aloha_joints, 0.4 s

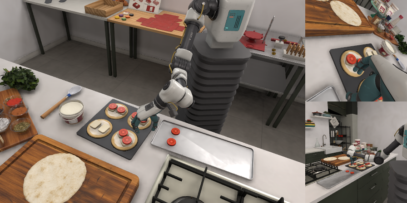R joints 33 20 68 -20 -93 75, 509 -497 66, 0 0 -100, 4 -100 0, 53, tips 15 13 124, 24 80 125, 7 81 126, -10 40 66, -21 39 60. Torso joints 449. Base. Camera 1139 -579 758, -76 12 -64, 11 99 6
[0.568, 0.346, 1.184, -0.341, -1.626, 1.316, 0.55, 0.015, 0.013, 0.124, 0.024, 0.080, 0.125, 0.007, 0.081, 0.126, -0.010, 0.040, 0.066, -0.021, 0.039, 0.060, 0.449, 0.000, 0.000, 0.000]

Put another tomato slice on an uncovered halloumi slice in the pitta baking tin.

[0.717, 0.178, 0.975, -0.523, -1.767, 1.620, 0.55, 0.015, 0.013, 0.124, 0.024, 0.080, 0.125, 0.007, 0.081, 0.126, -0.010, 0.040, 0.066, -0.021, 0.039, 0.059, 0.449, 0.000, 0.000, 0.000]
